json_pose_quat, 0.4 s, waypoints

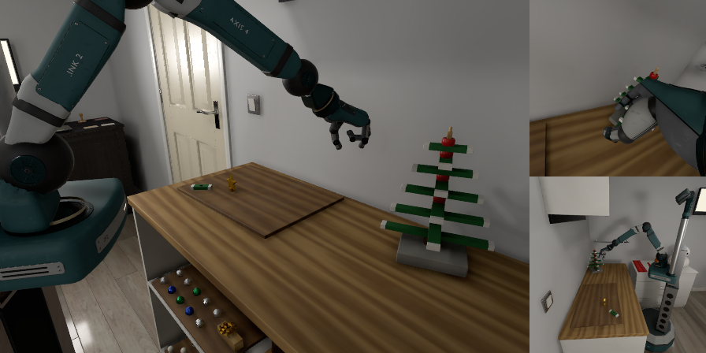R 694 192 1091, 16 42 -89, 96 -26 5, 24, tips 15 20 124, 15 74 125, 6 43 74. Base. Camera 373 -594 1322, 12 93 -35, 99 -14 -4
{"arm": {"position": [0.694, 0.192, 1.091], "rotation": [0.118, -0.769, -0.597, -0.197], "gripper": 0.024, "thumb": [0.015, 0.020, 0.124], "index": [0.015, 0.074, 0.125], "middle": [0.006, 0.043, 0.074]}, "base": [0.000, 0.000, 0.000]}

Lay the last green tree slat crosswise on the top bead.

{"arm": {"position": [0.599, 0.295, 1.047], "rotation": [0.099, -0.667, -0.726, -0.137], "gripper": 0.025, "thumb": [0.015, 0.019, 0.124], "middle": [0.006, 0.044, 0.074]}, "base": [0.000, 0.000, 0.001]}
